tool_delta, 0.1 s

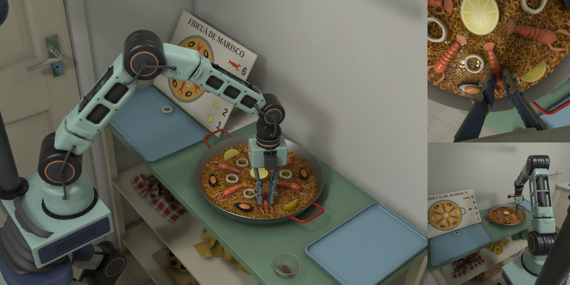R 147 1070 1129, 1 100 -9, 99 0 12, 18. Base. Camera 1898, 0 61 79, 100 0 0

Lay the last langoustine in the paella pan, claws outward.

R501500505499500500496 B500500500
